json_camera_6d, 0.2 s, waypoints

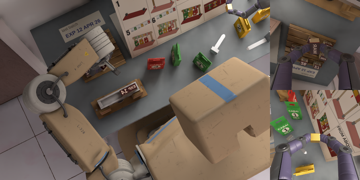R 320 -278 1262, -74 21 64, -13 -98 18, 14, tips 0 -15 145, 0 15 146. L -114 -85 1311, 0 18 98, -64 75 -14, 14, tips 0 15 145, 0 -15 146. Base. Camera 1377, 0 -18 -98
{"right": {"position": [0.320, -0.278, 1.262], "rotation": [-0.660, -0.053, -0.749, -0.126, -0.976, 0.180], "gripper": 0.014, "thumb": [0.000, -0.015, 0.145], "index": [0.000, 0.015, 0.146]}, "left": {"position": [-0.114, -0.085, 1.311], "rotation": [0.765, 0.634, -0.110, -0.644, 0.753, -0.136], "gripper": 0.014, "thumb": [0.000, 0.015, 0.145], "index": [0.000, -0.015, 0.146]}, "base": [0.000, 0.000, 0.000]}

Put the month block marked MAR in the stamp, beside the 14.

{"right": {"position": [0.320, -0.277, 1.261], "rotation": [-0.662, -0.051, -0.748, -0.125, -0.976, 0.177], "gripper": 0.000, "thumb": [0.000, 0.004, 0.136], "index": [0.000, -0.014, 0.130]}, "left": {"position": [-0.100, -0.054, 1.286], "rotation": [0.218, 0.960, -0.174, -0.976, 0.213, -0.043], "gripper": 0.001, "thumb": [0.000, 0.001, 0.139], "index": [0.000, 0.008, 0.135]}, "base": [0.001, 0.000, 0.001]}
